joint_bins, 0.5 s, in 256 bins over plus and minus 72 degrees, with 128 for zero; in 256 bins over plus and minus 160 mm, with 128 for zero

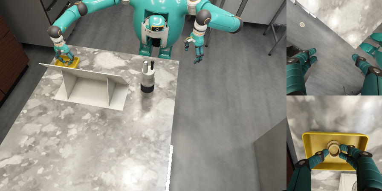R joints 59 70 -36 63 -102 96 82, 514 -519 945, 2 0 -100, -17 98 0, 26, tips 0 -23 145, 12 21 146, -12 19 145. L joints 85 69 -42 100 -80 114 -89, 437 270 1131, 1 -1 -100, -78 -62 -1, 92, tips 0 55 145, 12 -54 147, -12 -54 147. Torso joints 482. Base. Camera 1305 176 1912, -55 -11 -82, -23 97 2

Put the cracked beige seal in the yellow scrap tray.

128 128 128 128 128 128 128 66 128 120 130 128 135 129 128 134 129 128 128 128 128 128 128 128 186 128 128 128 128 128 128 128 128 128 128 128 128 128
